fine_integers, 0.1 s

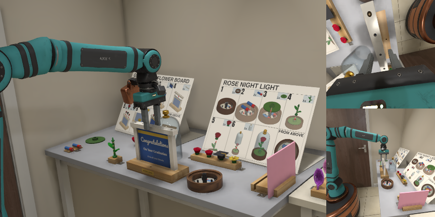R 700 2 179, 0 0 -100, -100 -1 0, 43. Camera -245 -1061 595, 67 70 -25, 71 -70 -9
69959,193,17930,22294,-22127,81,4252

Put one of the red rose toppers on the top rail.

71754,-779,20635,22634,-22274,-590,4552
